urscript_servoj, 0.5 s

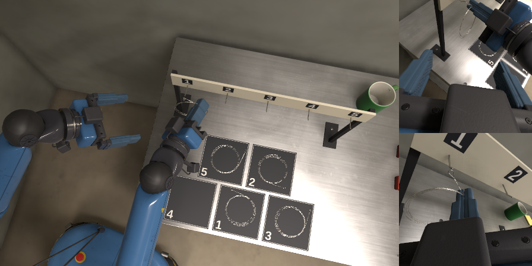R joints -6 4 99 -25 -29 -22, 671 -194 1069, 97 -9 -24, 11 -70 71, 0. L joints -20 10 115 24 -74 -24, 559 -51 1121, 54 -61 -57, -75 -66 0, 94. Torso joints 786. Base. Camera 392 -310 1913, 24 11 -96, 38 -93 -1
servoj([-0.1134, 0.0641, 1.7260, -0.4298, -0.5098, -0.3849]) # right
rq_move(255) # right
servoj([-0.3483, 0.1710, 2.0042, 0.4194, -1.3002, -0.4201]) # left
rq_move(0) # left
set_torso([0.786])
set_base([0.000, 0.000, 0.0000])

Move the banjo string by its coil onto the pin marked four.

servoj([0.0938, 0.0528, 1.7388, -0.0099, -0.4663, -0.8069]) # right
servoj([-0.4656, 0.2483, 1.8931, 0.3288, -1.2339, -0.3380]) # left
set_base([0.000, 0.000, -0.0005])
